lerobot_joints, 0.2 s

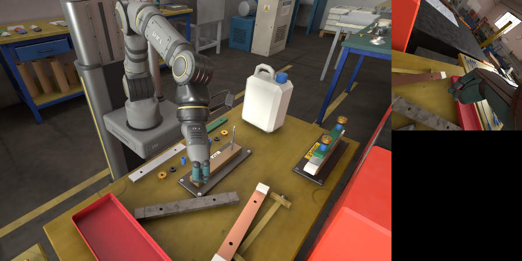R joints 24 14 9 91 -28 45 45, 533 -176 145, 1 1 -100, 70 -71 0, 0, tips 13 45 100, 22 43 105, 4 37 103. Torso joints 365. Base. Camera 745 -411 497, -56 58 -59, 72 69 0
{"j1.pos": 23.8, "j2.pos": 14.2, "j3.pos": 9.1, "j4.pos": 91.4, "j5.pos": -27.6, "j6.pos": 44.6, "j7.pos": 44.7, "grip.pos": 0, "thumb_x.pos": 13.1, "thumb_y.pos": 44.8, "thumb_z.pos": 99.9, "index_x.pos": 21.5, "index_y.pos": 42.5, "index_z.pos": 105.2, "middle_x.pos": 3.8, "middle_y.pos": 37.3, "middle_z.pos": 102.8, "t1.pos": 364.9, "forward.pos": 0.0, "left.pos": 0.0, "turn_left.pos": 0.0}

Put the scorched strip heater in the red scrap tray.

{"j1.pos": 28.7, "j2.pos": 10.4, "j3.pos": 9.9, "j4.pos": 100.7, "j5.pos": -19.9, "j6.pos": 35.6, "j7.pos": 36.5, "grip.pos": 33, "thumb_x.pos": 10.6, "thumb_y.pos": 14.7, "thumb_z.pos": 103.4, "index_x.pos": 23.0, "index_y.pos": 64.2, "index_z.pos": 107.2, "middle_x.pos": 3.3, "middle_y.pos": 61.1, "middle_z.pos": 105.8, "t1.pos": 364.9, "forward.pos": 0.1, "left.pos": 0.0, "turn_left.pos": 0.0}
